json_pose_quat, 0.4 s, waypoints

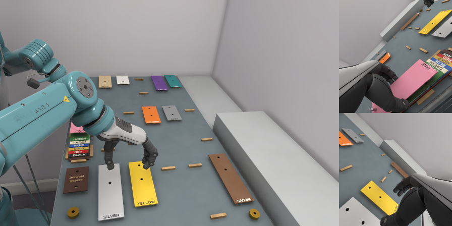R 460 -207 104, 0 0 -100, 100 0 0, 65, tips 15 7 124, 21 87 125, 4 87 125. L 334 88 62, -1 0 -100, -100 0 1, 52, tips 16 -14 125, 22 -81 126, 4 -81 125. Base. Camera 413 -629 512, 26 81 -52, 97 -24 10
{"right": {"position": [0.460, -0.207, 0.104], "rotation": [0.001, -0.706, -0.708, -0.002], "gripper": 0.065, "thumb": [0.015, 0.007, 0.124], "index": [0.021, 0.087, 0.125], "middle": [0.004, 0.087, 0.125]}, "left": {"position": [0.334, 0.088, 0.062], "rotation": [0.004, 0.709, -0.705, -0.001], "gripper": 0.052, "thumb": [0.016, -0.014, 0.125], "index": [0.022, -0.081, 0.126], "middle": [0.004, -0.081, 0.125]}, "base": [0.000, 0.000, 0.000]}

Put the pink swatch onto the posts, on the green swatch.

{"right": {"position": [0.461, -0.206, 0.104], "rotation": [-0.002, -0.706, -0.708, 0.001], "index": [0.021, 0.087, 0.126], "middle": [0.004, 0.088, 0.126]}, "left": {"position": [0.333, 0.088, 0.056], "rotation": [0.000, 0.707, -0.707, 0.000], "gripper": 0.038, "thumb": [0.016, -0.022, 0.125], "index": [0.021, -0.076, 0.125], "middle": [0.004, -0.079, 0.125]}}
